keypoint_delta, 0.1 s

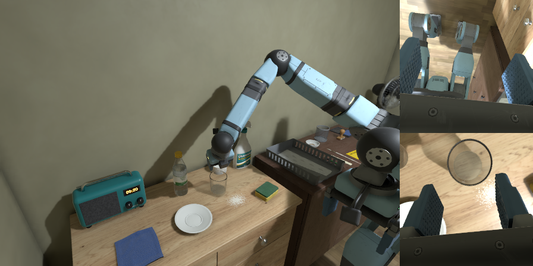R 65 504 766, -3 83 55, 95 -14 27, 61. L 304 363 320, 0 100 0, -51 0 86, 94. Camera 694, -1 43 90, 100 2 0

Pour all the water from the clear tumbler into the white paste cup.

R483520497518491519501498494 L500500499500500501500501501
